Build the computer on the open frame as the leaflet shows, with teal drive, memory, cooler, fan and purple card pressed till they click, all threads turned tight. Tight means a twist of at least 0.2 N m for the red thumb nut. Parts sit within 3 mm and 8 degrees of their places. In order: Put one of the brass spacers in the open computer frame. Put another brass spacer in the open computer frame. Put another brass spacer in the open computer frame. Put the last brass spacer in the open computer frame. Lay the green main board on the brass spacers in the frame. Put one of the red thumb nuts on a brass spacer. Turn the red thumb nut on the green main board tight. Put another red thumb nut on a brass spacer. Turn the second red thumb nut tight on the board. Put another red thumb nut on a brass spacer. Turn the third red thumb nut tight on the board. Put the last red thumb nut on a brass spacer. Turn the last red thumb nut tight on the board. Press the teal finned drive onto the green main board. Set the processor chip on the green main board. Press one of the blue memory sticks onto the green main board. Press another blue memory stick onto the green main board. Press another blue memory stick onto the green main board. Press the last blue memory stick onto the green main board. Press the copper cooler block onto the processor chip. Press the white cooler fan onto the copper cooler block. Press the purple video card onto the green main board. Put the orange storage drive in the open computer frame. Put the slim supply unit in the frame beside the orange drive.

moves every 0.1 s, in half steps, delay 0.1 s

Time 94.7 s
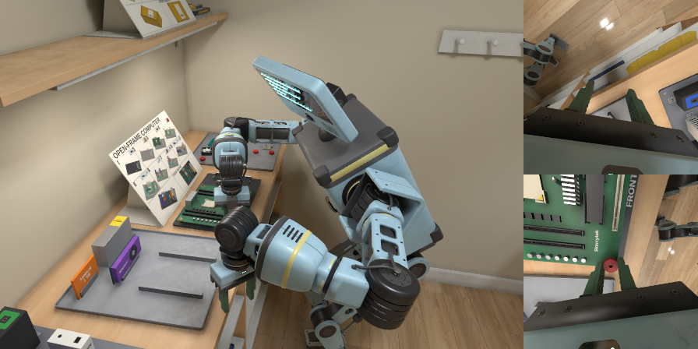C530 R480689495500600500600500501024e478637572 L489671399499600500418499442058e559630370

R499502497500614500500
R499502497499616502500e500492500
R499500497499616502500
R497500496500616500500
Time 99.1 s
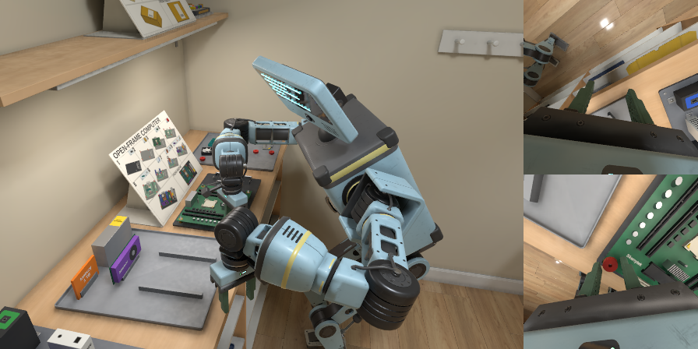C530 R479689495500600500425500566034e478639572 L489671399499600500418499442058e559631370

R500500500500414500500
R500500500500460500500
hold
hold
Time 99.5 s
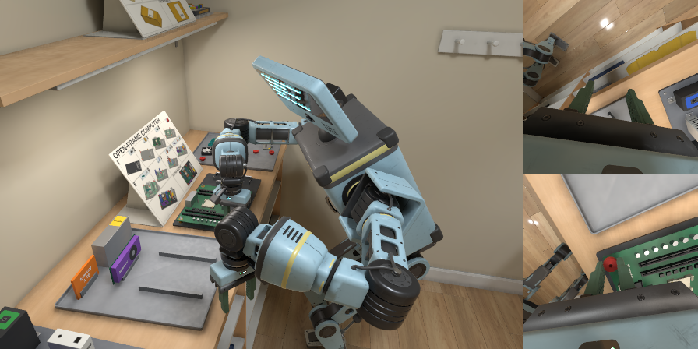C530 R480689495500600500405500532023e478638573 L489671399499600500418499442058e559631370

R500500500500530500500
R500500500500576500500
R500500500500606500500
R500500500500614500500
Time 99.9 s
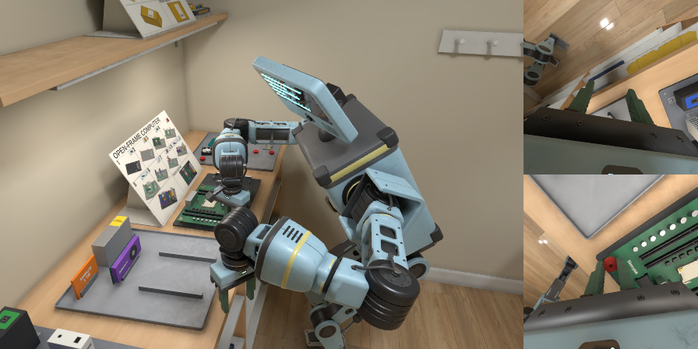C530 R480689495500600500423500564023e478638572 L489671399499600500418499442058e559631370

R500500500500616500500
R500500500500616500500
R500500500500616500500
R499500502500614500500e500494500
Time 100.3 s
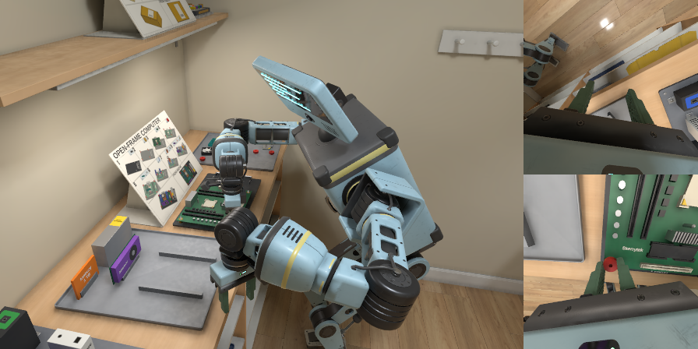C530 R480689495500600500498500600023e478638572 L489671399499600500418499442058e559631370

R499500502500616500500
R499500502500616500500
R499500502500616500500
R499500502500614500500
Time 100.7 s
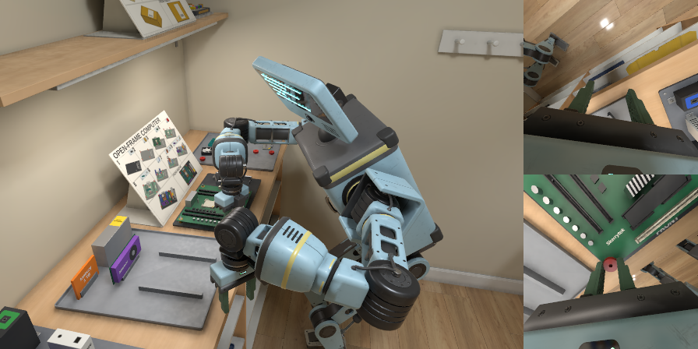C530 R480689495500600500574500567023e478638572 L489672399499600500418499442058e559631370

R499500502500616500500
R499500502500616500500e501490503
R499500502500616500500
R499500502500616500500
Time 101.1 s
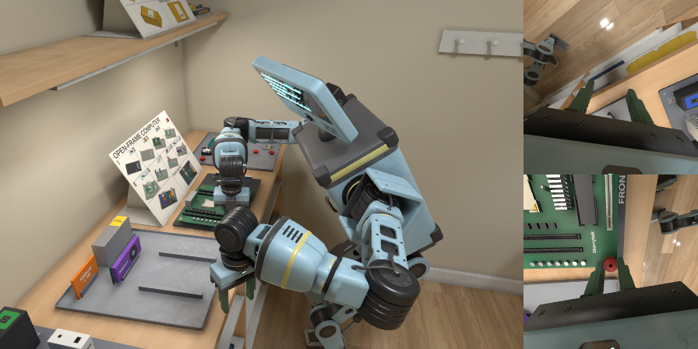C530 R479689495501600500599499489023e478637572 L488671399499600500418499442058e559630370

R500500500502616501500
R500500500502616501500
R500500500500616500500
R500500500500616500500
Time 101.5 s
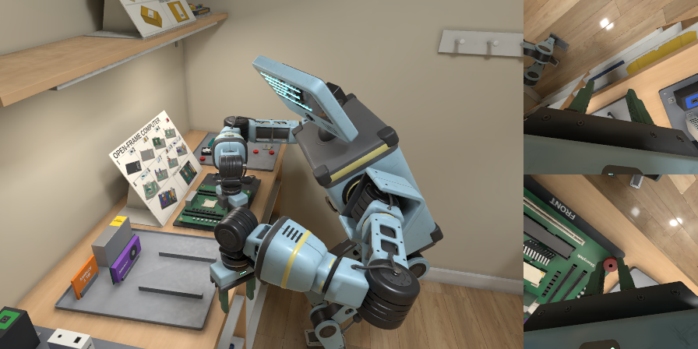C530 R479689495500600500556500417023e478636572 L488672399499600500418499442058e559630370

R500500500500614500500
R500500500500616500500
R500500500500616500500e500492500
R500500500500616500500
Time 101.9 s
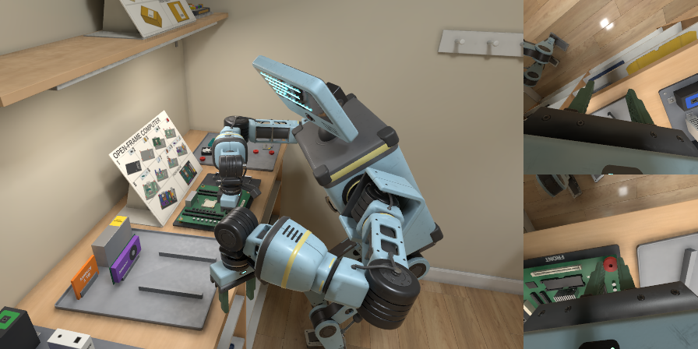C530 R479689495500600500474500403023e478636573 L489671399499600500418499442058e559630370

R500500500500614500500
R500500500500594500500
R500500500500550500500
hold
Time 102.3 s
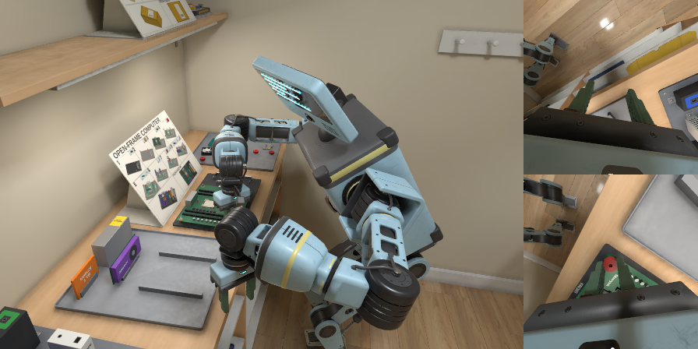C530 R479689495500600500416500445023e478635573 L489671399499600500418499442058e559631370

hold
R500500500500500500511
hold
hold
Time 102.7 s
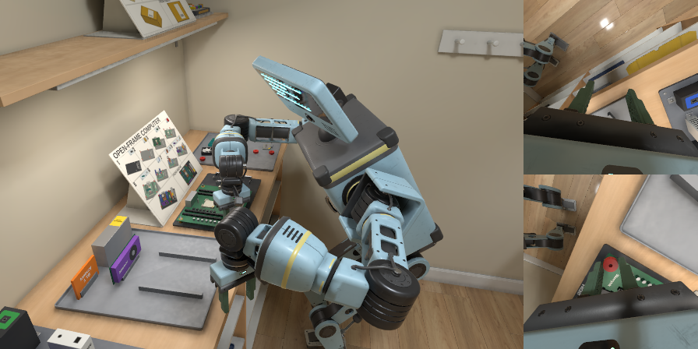C530 R479689495500600500415500447034e478635573 L489671399499600500418499442058e559631370

hold
R500500500500494500500
R500500500500456500500
R500500500500412500500
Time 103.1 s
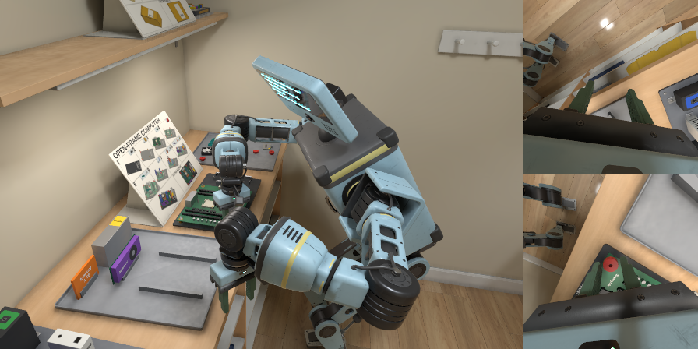C530 R479689495500600500418500443034e478635573 L489671399499600500418499442058e559631370

R500500500500390500500
R500500500500386500500e500498496
R500500500502384501500
R500500500500384500500
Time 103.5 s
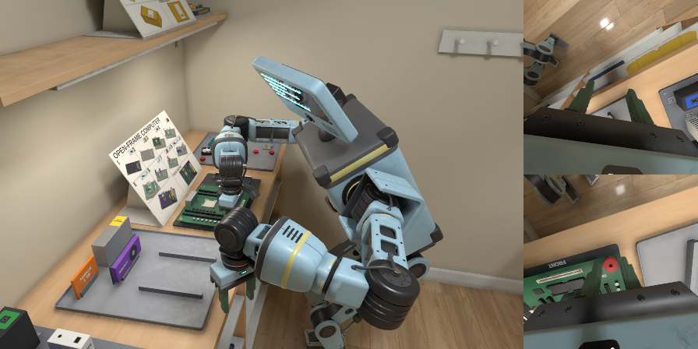C530 R479689495500600500484500401034e478636573 L489671399499600500418499442058e559631370

R500500500500386500500
R500500500500386500500
R500500500500384500500
R500500500500384500500
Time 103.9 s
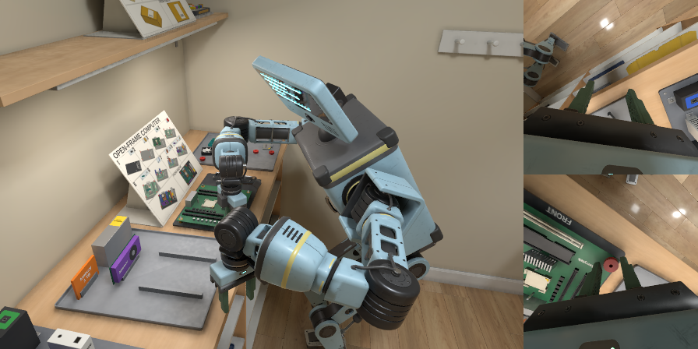C530 R480689495500600500564500423034e478637572 L489671399499600500418499442058e559631370

R500500500500384500500e500498500
R500500500500384500500
R500500500500384500500
R500500500500386500500
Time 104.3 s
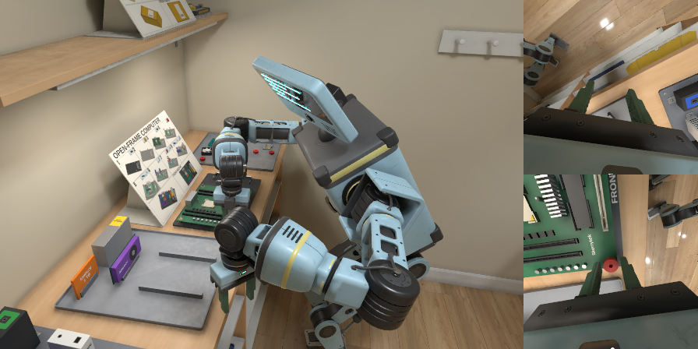C530 R479689495500600500600500498034e478637572 L489671399499600500418499442058e559631370

R500500500500384500500
R500500500501384498500
R500500500501384498500e500498500
R500500500500386500500
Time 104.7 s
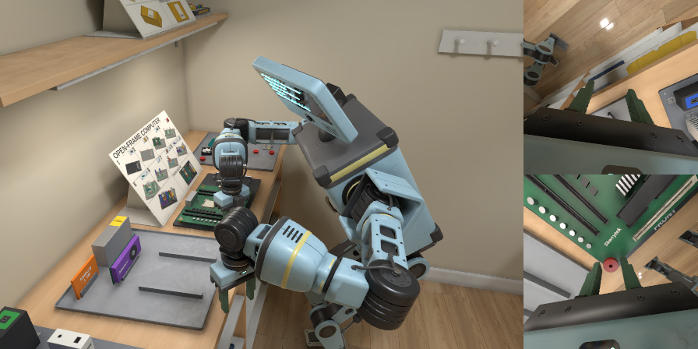C530 R479689495500600500567500574034e478638572 L489671399499600500418499442058e559631370

R500500500500386500500
R500500500500384500500
R500500500500384500500
R500500500500386500500
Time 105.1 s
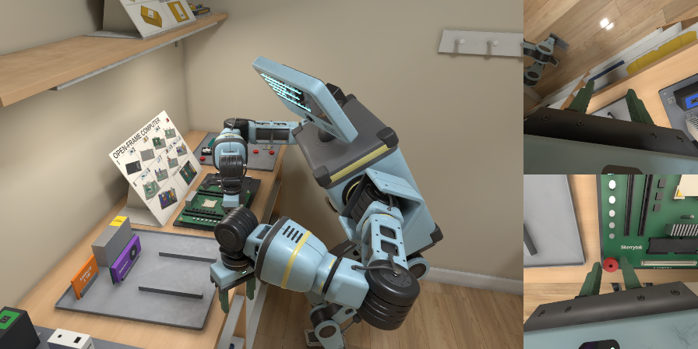C530 R479689495500600500488500599034e478638572 L489671399499600500418499442058e559631370

R500500500500384500500e500496500
R500500500500384500500
R500500500500386500466
R500500500500418500500
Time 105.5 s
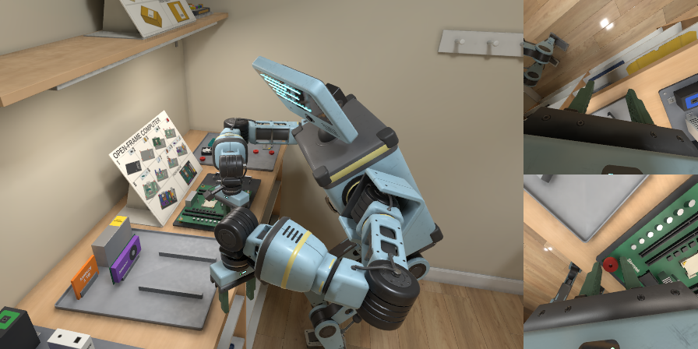C530 R480689495500600500412500547031e478638573 L489671399499600500418499442058e559631370

R500500500502464501500
hold
R500500500500502500500
R500500500500534500500
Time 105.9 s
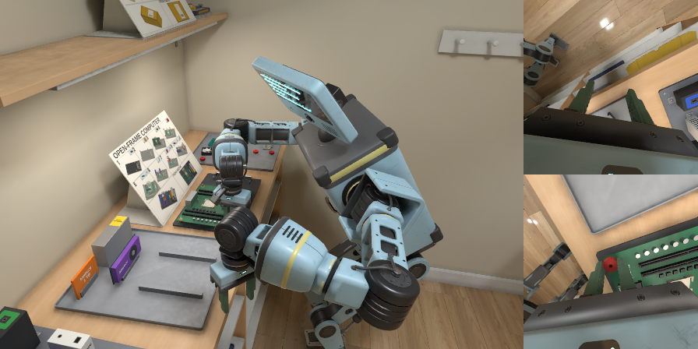C530 R480689495500600500405500532024e478639572 L489671399499600500418499442058e559631370

R500500500500580500500
R500500500500608500500
R500500500500616500500
R500500500500616500500e501492503
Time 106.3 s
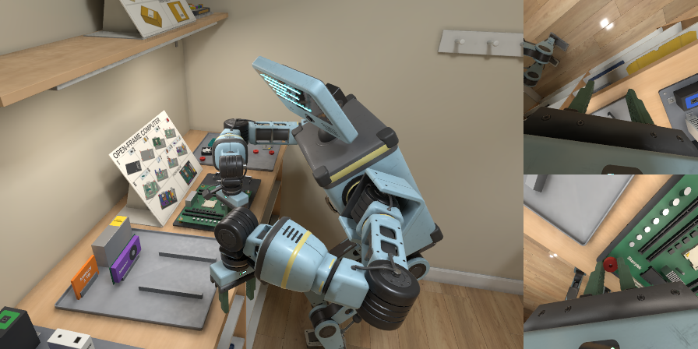C530 R480689495500600500440500580024e478639572 L489671399499600500418499442058e559631370

R500500500500614500500
R500500500500614500500
R500500500500616500500
R500500500500616500500
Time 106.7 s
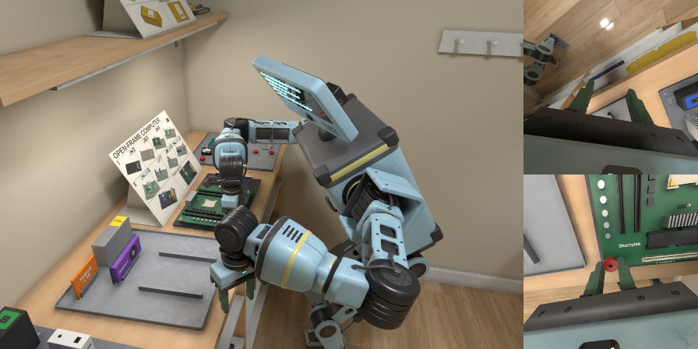C530 R480689495501600500521500598024e478638572 L489672399499600500418499442058e559630370

R500500500500616500500
R500500500500616500500
R500500500500616500500
R500500500500616500500
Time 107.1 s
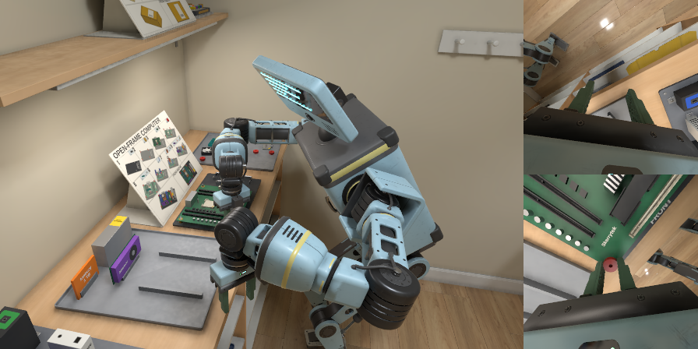C530 R480689495501600500588500548024e478638572 L489671399499600500418499442058e559630370

R500500500500614500500e500490500
R500500500500616500500
R500500500500616500500
R500500500500614500500
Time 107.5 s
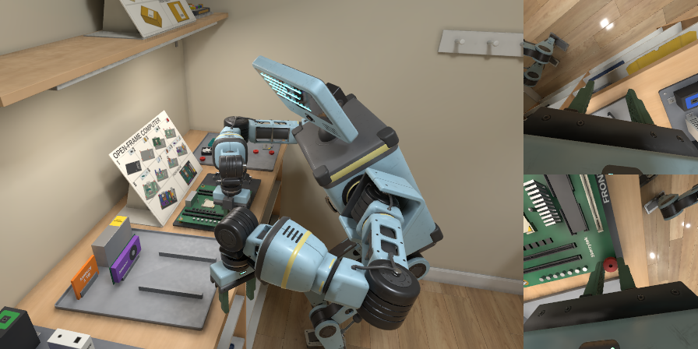C530 R479689495500600500594499465024e478637573 L489672399499600500418499442058e559630370

R500500500500616500500
R500500500500616500500
R500500500500614500500
R500500500500614500500
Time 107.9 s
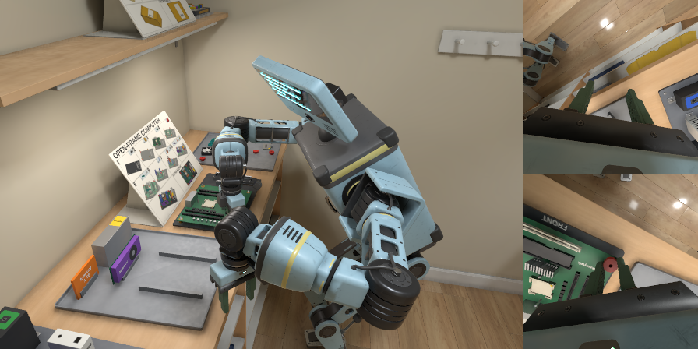C530 R479689495500600500536500407024e478637573 L489671399499600500418499442058e559630370

R500500500500616500500
R500500500500616500500e500492500
R500500500500616500500
R500500500500616500500
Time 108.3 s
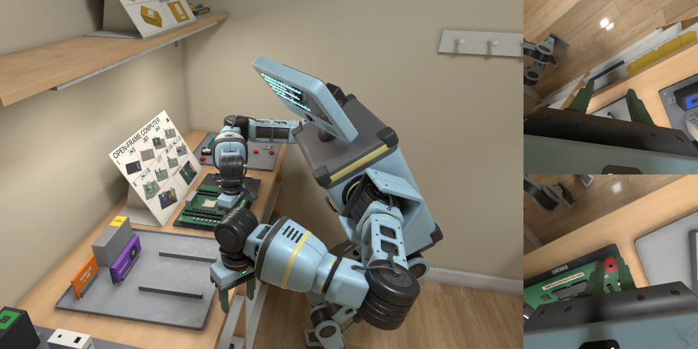C530 R479689495500600500453500412024e478636573 L489672399499600500418499442058e559631370

R500500500500590500500
R500500500500544500500
hold
hold
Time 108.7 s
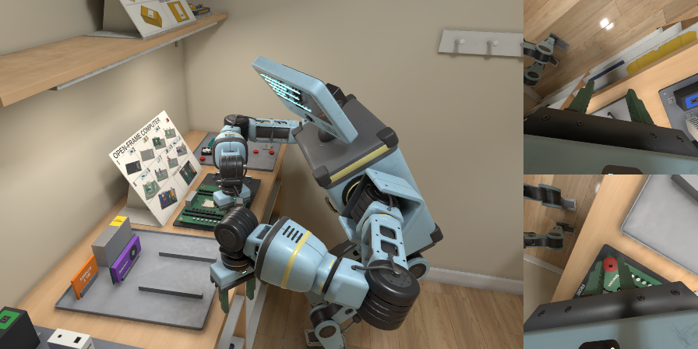C530 R479689495500600500415500447024e478635573 L489671399499600500418499442058e559631370

R500500500500500500510
hold
hold
hold
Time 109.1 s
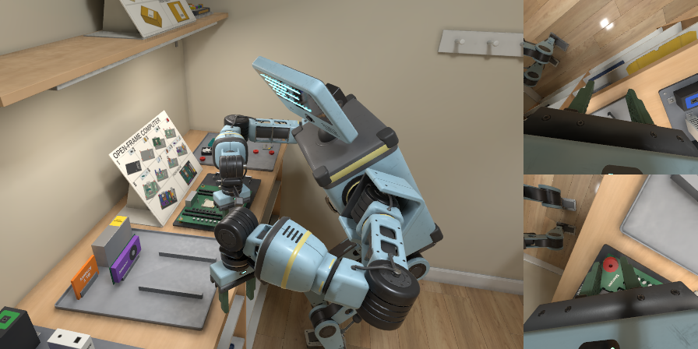C530 R479689495500600500415500447034e478635573 L489671399499600500418499442058e559631370

R500500500500492500500
R500500500500452500500
R500500500500410500500
R500500500500390500500
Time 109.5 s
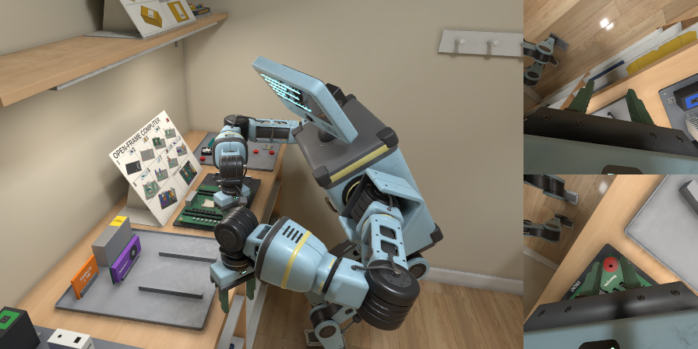C530 R479689495500600500430500428034e478635573 L489671399499600500418499442058e559631370

R500500500500386500500e500500500
R500500500500386500500
R500500500500384500500
R500500500500384500500
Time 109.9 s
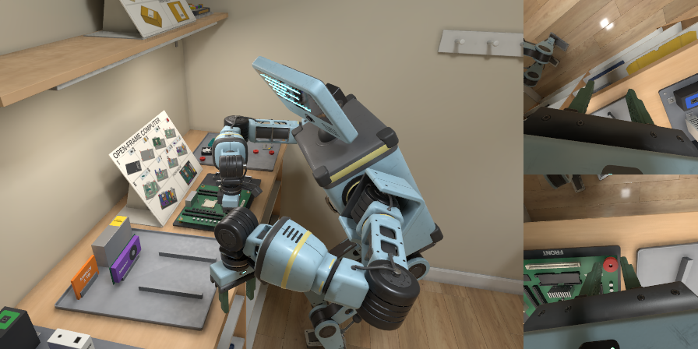C530 R480689495500600500507500400034e478636573 L489671399499600500418499442058e559631370

R500500500500384500500
R500500500500384500500
R500500500500384500500e501496503
R500500500500384500500
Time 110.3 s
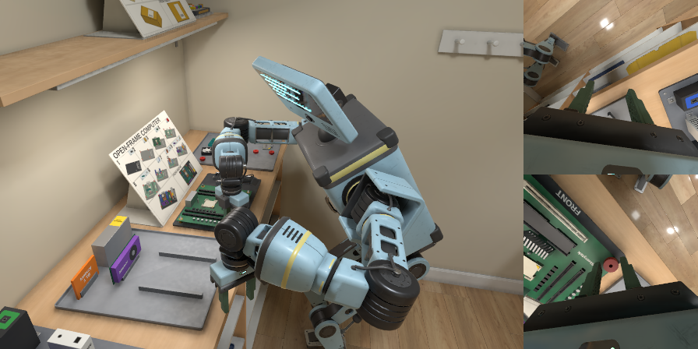C530 R480689495501600500586500450034e478637572 L489671399499600500418499442058e559630370

R500500500500386500500
R500500500500384500500
R500500500500384500500
R500500500500384500500
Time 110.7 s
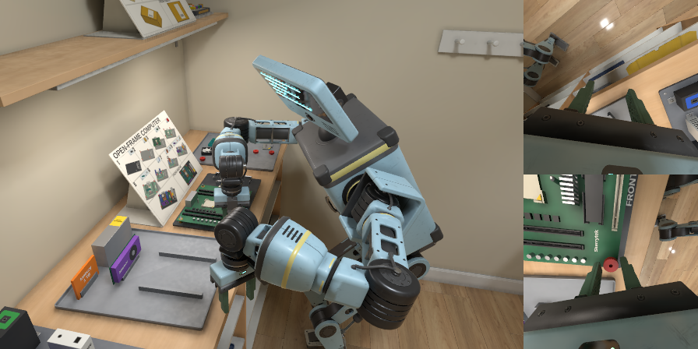C530 R479689495500600500598500522034e478637572 L489672399499600500418499442058e559630370

R500500500500384500500
R500500500500386500500
R500500500500386500500
R500500500500384500500e500494500
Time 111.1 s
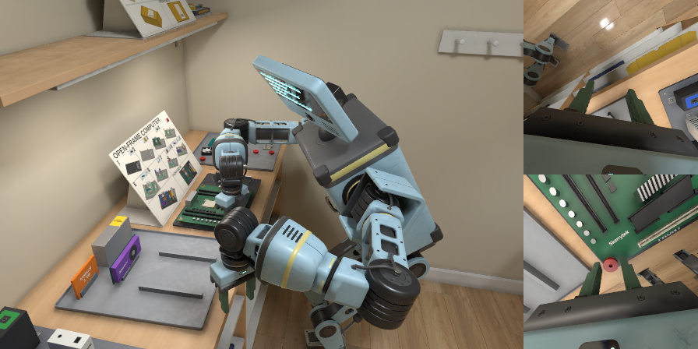C530 R480689495500600500548500588034e478638572 L489671399499600500418499442058e559630370

R500500500500384500500
R499500502500386500500
R500500500500386500500
R500500500502384501500
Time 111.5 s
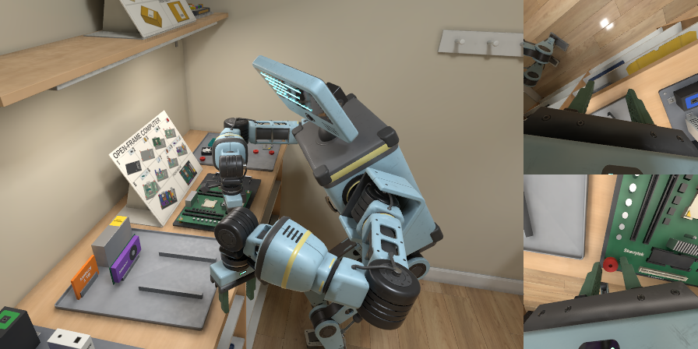C530 R479689495500600500465500594034e478638573 L489671399499600500418499442058e559630370

R500500500502384501500
R500500500500388500466
R500500500500424500500
R500500500500468500500
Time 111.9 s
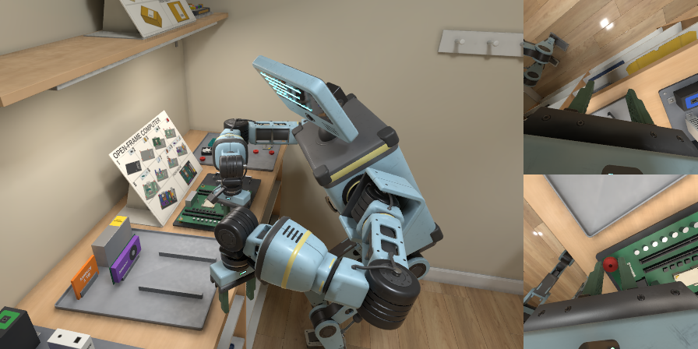C530 R480689495500600500408500539025e478639572 L489671399499600500418499442058e559630370

hold
R500500500500504500500
R500500500500540500500
R500500500500584500500
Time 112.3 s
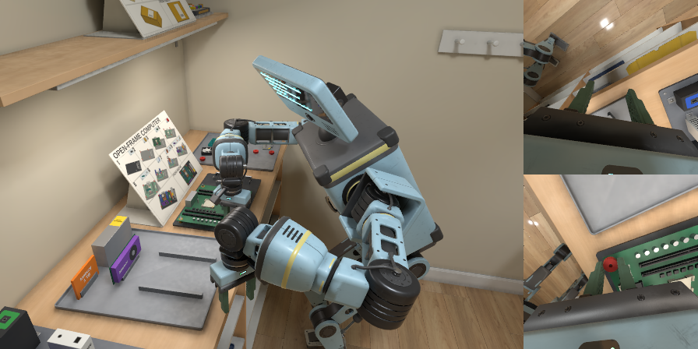C530 R480689495500600500407500536024e478639572 L489671399499600500418499442058e559630370

R500500500500608500500e500494500
R500500500500614500500
R500500500500616500500
R500500500500616500500
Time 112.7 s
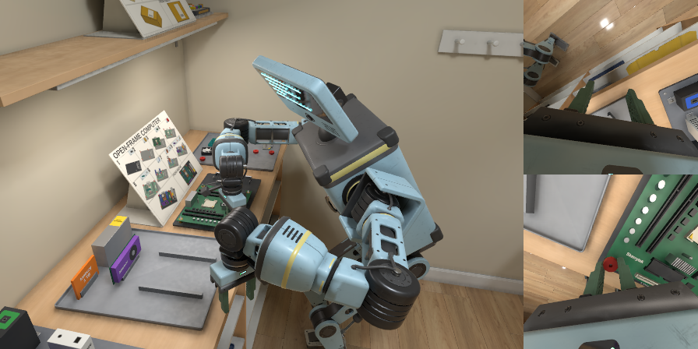C530 R480689495500600500460500592024e478638572 L489671399499600500418499442058e559630370

R500500500500614500500
R500500500500614500500
R500500500500616500500e500492500
R499500502500616500500
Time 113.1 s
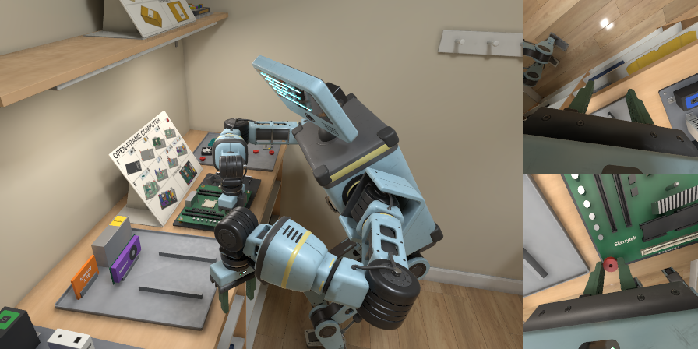C530 R480689495500600500543500590024e478638572 L489671399499600500418499442058e559630370

R499500502500616500500
R499500502500616500500
R500500500500616500500
R500500500500614500500
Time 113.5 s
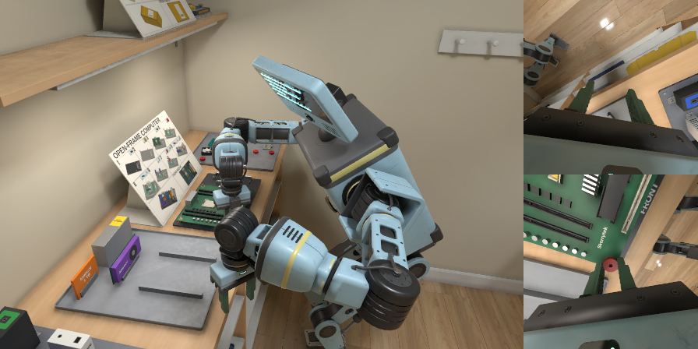C530 R480689495501600500597499526024e478637572 L489671399499600500418499442058e559630370

R500500500500614500500
R500500500500616500500
R500500500500616500500
R500500500500616500500e500492500
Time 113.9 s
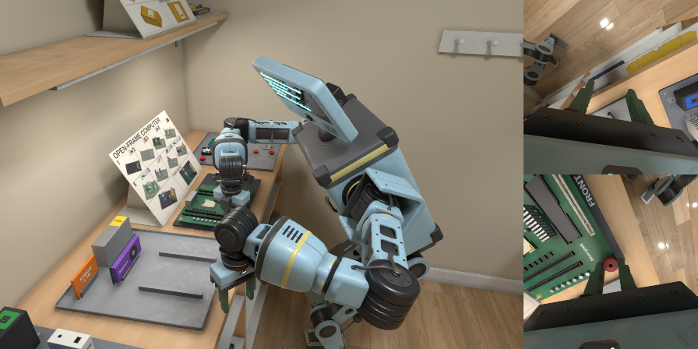C530 R479689495501600500583499445024e478638572 L489671399499600500418499442058e559630370

R500500500500616500500
R500500500500614500500
R500500500500616500500
R500500500500616500500
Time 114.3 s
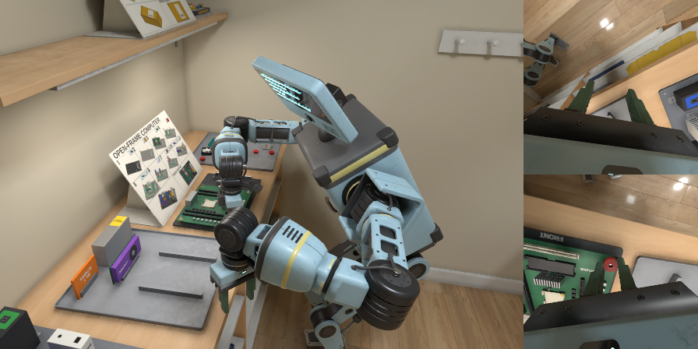C530 R479689495500600500513500401024e478636573 L489671399499600500418499442058e559631370

R500500500500614500500
R500500500500614500500
R500500500500616500500
R500500500500586500500
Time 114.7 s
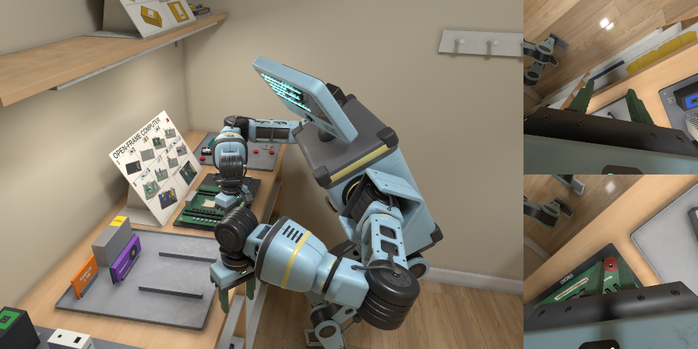C530 R479689495500600500434500425024e478636573 L489671399499600500418499442058e559631370

R500500500500540500500
R500500500500510500500
hold
R500500500500500500510
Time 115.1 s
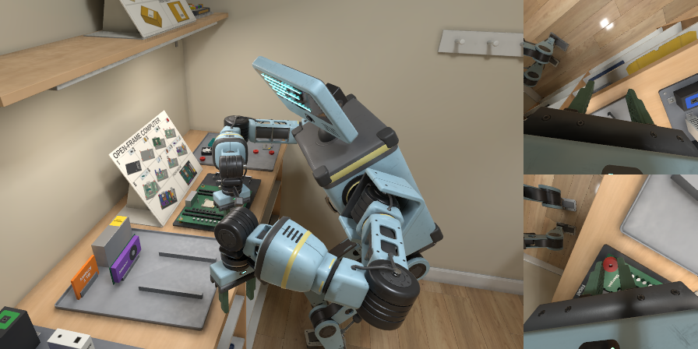C530 R479689495500600500415500447024e478636573 L489671399499600500418499442058e559631370

hold
hold
R500500500500472500500e501490498
R500500500500426500500
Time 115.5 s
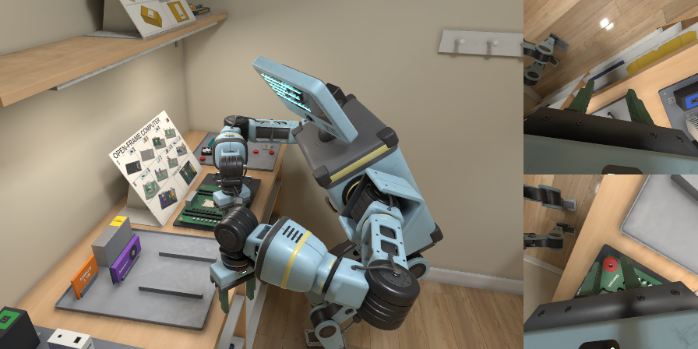C530 R479689495500600500416500445034e478636573 L489671399499600500418499442058e559631370

R500500500500396500500
R500500500500388500500
R500498500500388500500
R500500500500388500500
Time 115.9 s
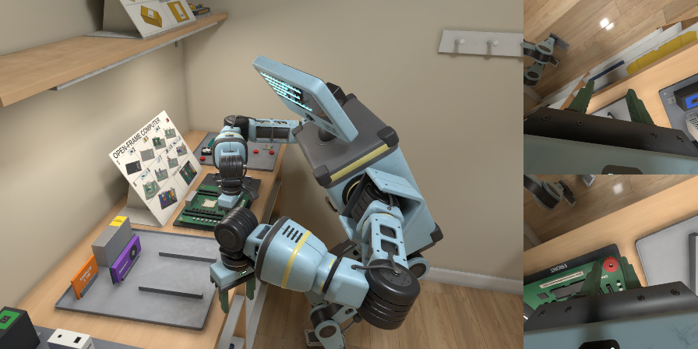C530 R479689495500600500476500403034e478636573 L489672399499600500418499442058e559630370

R500502500500388500500
R500500500500388500500
R501500498500386500500
R501500498500386500500
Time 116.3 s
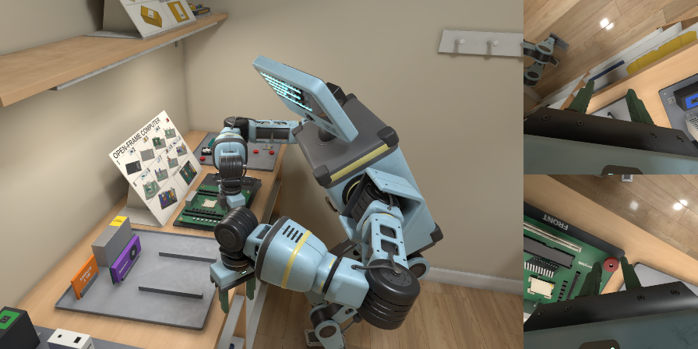C530 R479689495500600500564500423034e478637572 L489671399499600500418499442058e559630370

R500500500500388500500e500496500
R499500502500388500500
R500500500500388500500
R500500500500388500500
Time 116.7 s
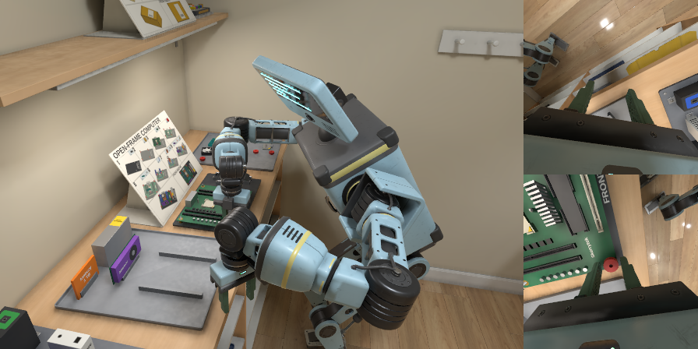C530 R479689495500600500599500486034e478637572 L489671399499600500418499442058e559630370

R500500500500388500500
R500500500500388500500
R500500500500388500500
R500500500500388500500
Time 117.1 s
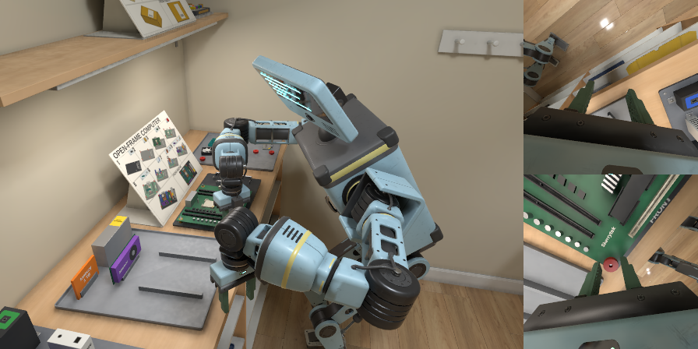C530 R479689495500600500577500563034e478638572 L489671399499600500418499442058e559630370

R500500500500388500500e500496500
R500500500500386500500
R500500500500386500500
R500500500500388500500
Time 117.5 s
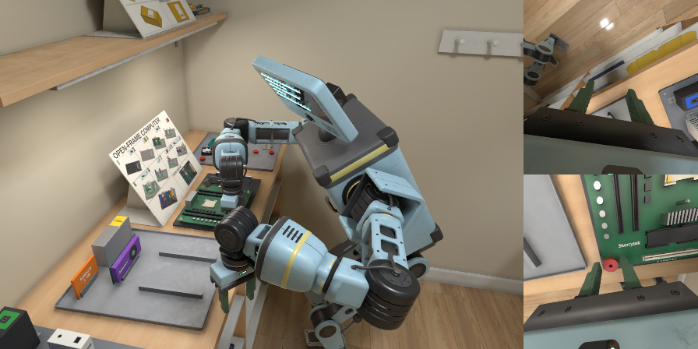C530 R480689495500600500494500600034e478638573 L489671399499600500418499442058e559630370

R499500502502388501500
R499500502502388501500
R500500500500388500500
R501500498500388500466
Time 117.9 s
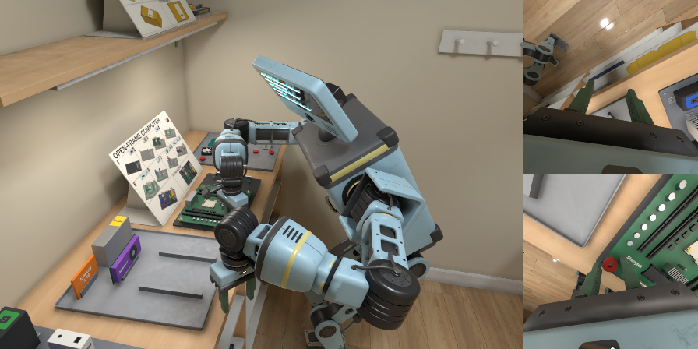C530 R479689495500600500429500571034e478639572 L489671399499600500418499442058e559630370

R500500500500418500500e500494500
R500500500500462500500
R500500500500490500500
hold
